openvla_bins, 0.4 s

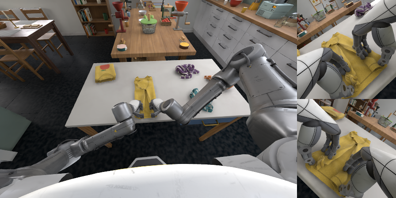R 31 85 678, -16 60 78, -28 -79 55, 37, tips 14 24 134, 25 78 135, 6 78 135, -11 76 132. L -59 90 674, 15 59 80, -13 81 -57, 36, tips 14 -25 134, 25 -76 135, 7 -78 135, -11 -75 131. Base. Camera 1413, 0 -60 -80

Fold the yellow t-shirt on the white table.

128 126 130 128 128 128 13 129 139 125 127 120 126 128 123 126 128 125 128 128 125 130 128 128 128 0 129 117 126 128 136 127 127 133 128 128 130 128 128 128 128
